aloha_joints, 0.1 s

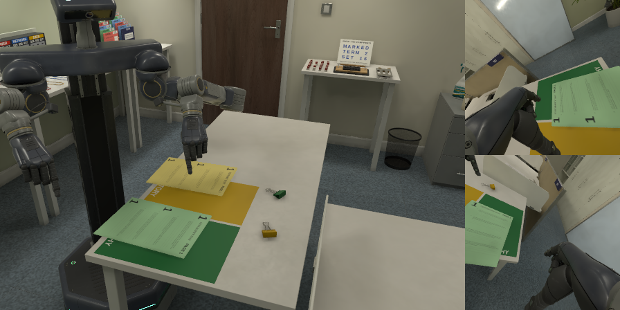R joints 66 86 -67 118 78 -80 31, 442 -204 962, 0 0 -100, 94 34 0, 71, tips 15 -12 123, 15 104 124, 6 44 74, -10 40 67, -21 39 60. L joints 64 80 -69 119 72 -81 31, 445 197 941, 0 0 -100, -94 34 0, 71, tips 15 12 123, 15 -104 124, 7 -44 75, -10 -40 66, -21 -39 59. Torso joints 469. Base. Camera 1407 -183 1490, -78 43 -45, 47 88 3
[1.118, 1.399, -1.200, 2.078, 1.252, -1.421, 0.533, 0.74, 0.015, 0.012, 0.123, 0.015, -0.104, 0.124, 0.007, -0.044, 0.075, -0.010, -0.040, 0.066, -0.021, -0.039, 0.059, 1.153, 1.499, -1.173, 2.062, 1.361, -1.398, 0.535, 0.74, 0.015, -0.012, 0.123, 0.015, 0.104, 0.124, 0.006, 0.044, 0.074, -0.010, 0.040, 0.067, -0.021, 0.039, 0.060, 0.469, 0.000, 0.000, 0.000]

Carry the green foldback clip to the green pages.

[1.150, 1.380, -1.199, 2.060, 1.272, -1.406, 0.456, 0.74, 0.015, 0.012, 0.123, 0.015, -0.104, 0.125, 0.007, -0.044, 0.075, -0.010, -0.040, 0.066, -0.021, -0.039, 0.059, 1.158, 1.485, -1.165, 2.058, 1.371, -1.395, 0.547, 0.74, 0.015, -0.011, 0.123, 0.015, 0.104, 0.124, 0.006, 0.044, 0.074, -0.010, 0.040, 0.067, -0.021, 0.039, 0.060, 0.469, 0.000, 0.000, 0.000]
